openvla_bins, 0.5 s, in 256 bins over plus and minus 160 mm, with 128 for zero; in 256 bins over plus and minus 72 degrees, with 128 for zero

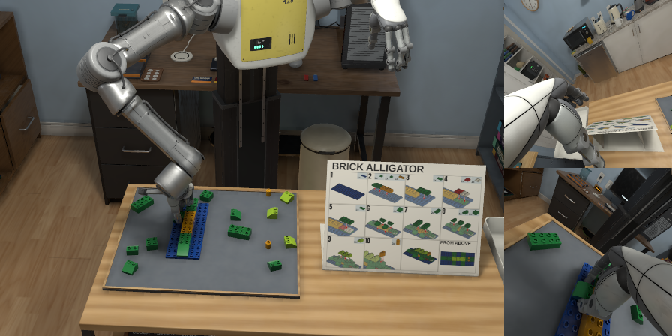R -214 137 1841, 0 81 59, 10 -58 80, 17, tips 15 27 134, 18 73 135, 7 48 68, -11 46 60. L 321 -279 1539, -1 81 59, -36 -55 76, 104, tips 9 10 133, 25 -112 135, 6 -113 135, -11 -113 131. Base. Camera 1222, 1 -81 -58

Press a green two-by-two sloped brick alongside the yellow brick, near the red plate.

127 115 117 128 130 130 57 127 123 128 127 134 128 128 127 131 128 127 131 128 128 128 128 128 128 255 128 128 128 128 128 128 128 128 128 128 128 128 128 128 128
